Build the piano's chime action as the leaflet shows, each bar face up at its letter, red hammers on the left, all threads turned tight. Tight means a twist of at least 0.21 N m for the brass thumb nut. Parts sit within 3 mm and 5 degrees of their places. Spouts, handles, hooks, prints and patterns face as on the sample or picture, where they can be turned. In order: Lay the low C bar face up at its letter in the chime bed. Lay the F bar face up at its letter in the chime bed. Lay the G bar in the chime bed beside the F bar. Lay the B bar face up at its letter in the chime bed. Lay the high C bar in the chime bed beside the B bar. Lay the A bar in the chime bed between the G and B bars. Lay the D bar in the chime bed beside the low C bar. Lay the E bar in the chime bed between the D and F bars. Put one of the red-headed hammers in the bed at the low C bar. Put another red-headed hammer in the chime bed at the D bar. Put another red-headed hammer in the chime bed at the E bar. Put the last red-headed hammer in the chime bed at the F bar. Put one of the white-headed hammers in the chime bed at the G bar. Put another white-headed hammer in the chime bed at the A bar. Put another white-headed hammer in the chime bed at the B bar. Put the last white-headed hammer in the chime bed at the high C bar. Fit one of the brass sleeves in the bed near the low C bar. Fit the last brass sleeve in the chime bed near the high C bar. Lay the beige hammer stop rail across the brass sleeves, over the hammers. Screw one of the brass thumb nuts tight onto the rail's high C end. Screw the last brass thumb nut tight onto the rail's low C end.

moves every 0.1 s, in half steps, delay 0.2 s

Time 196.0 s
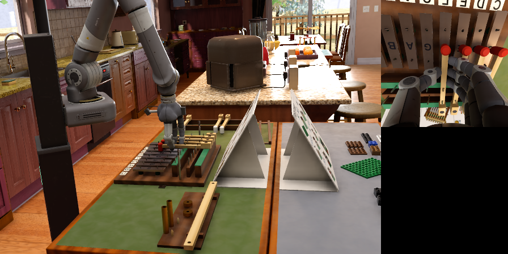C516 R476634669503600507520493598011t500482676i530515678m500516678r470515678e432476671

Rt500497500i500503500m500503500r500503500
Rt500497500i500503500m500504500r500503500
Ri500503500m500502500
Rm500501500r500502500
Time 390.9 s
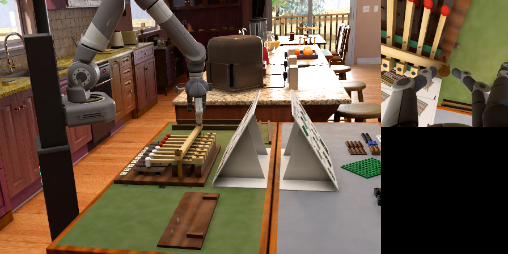C516 R503620706500600500483500599035t500470676i530625657m500528679r470625657e438478692

R500502500500396500500
R500502500500402500500
R500500500500440500500
R500500500500480500500
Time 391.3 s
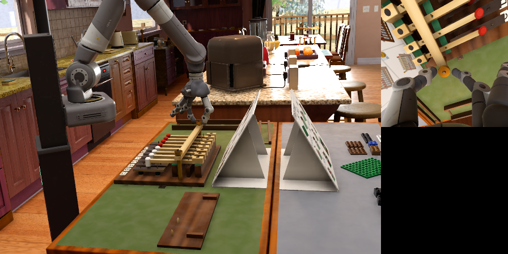C516 R503621706500600500413500549035t500470676i530625657m500528679r470625657e439479686

hold
hold
Rt500505500m500495500
Rm500494500
R500500500500502500500t500506500m500494500
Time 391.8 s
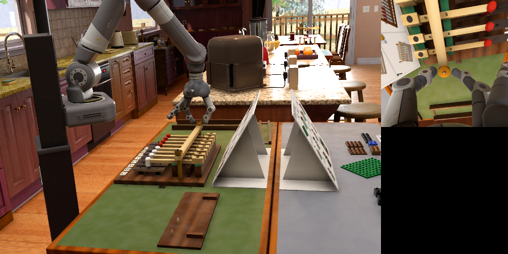C516 R503621706500600500409500541034t500470676i530625657m500528679r470625657e439479685

R500500500500506500500t500501499m500498499
R499500502500514500500t500505498i500498501m500491497r500497502
R499500502500528500500t500510496i500494505m500483493r500493506
R500500500500560500500t500514495i500493506m500479492r500493506
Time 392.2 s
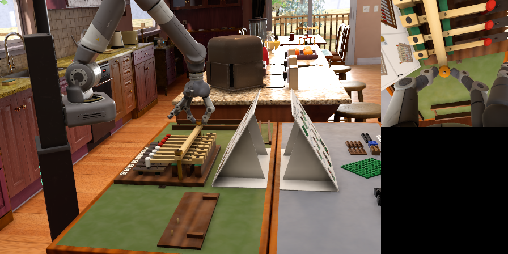C516 R503621706500600500410500544027t500473676i530625657m500524679r470625657e439479685

R500498500500592500500i500492506m500481493r500492506
R500498500500606500500i500492506r500492506
R498498499500608500500i500492506m500481493r500492506
R498498499500606500500i500492505r500492505
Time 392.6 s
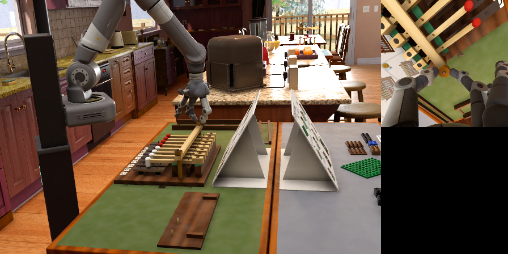C516 R503621706500600500454500589024t500475675i530615665m500521678r470614665e439479690

R498500499500606500500i500492505r500492505
R498498499500608500500i500492505r500492505
R498498499500608500500i500492505r500492505
R498500499500608500500i500493504r500492504
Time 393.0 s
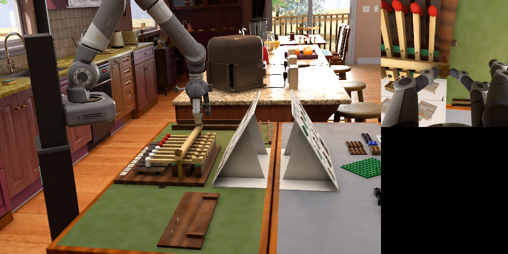C516 R503621706500600500524500597023t500475675i530606670m500522678r470606670e438478694

R498500499500606500500
R498498499500606500500
R498498499500608500500i500498501r500497501e493504537
R498500499500608500500
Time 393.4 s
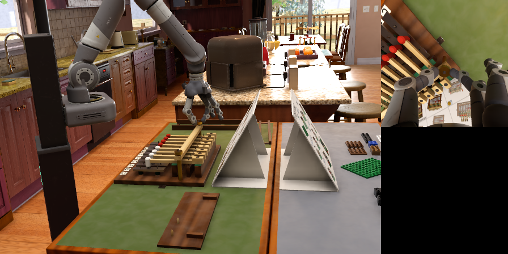C516 R503621706500600500592500539023t500475675i530599675m500522678r470597675e437479701

R497500501500608500500
R498500499500608500500
R497500501499608502500
R497498501500606500500
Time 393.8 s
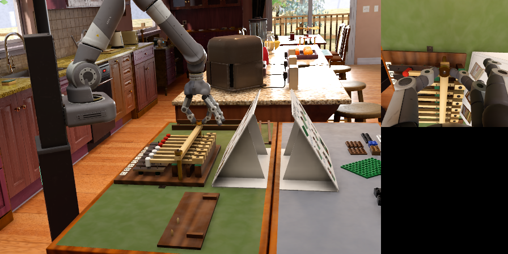C516 R503621706500600500595500468023t500475675i530598675m500522678r470595676e436480707

R497498501500606500500
R497500501500606500500
R499500502500608500500
R497500501500608500500
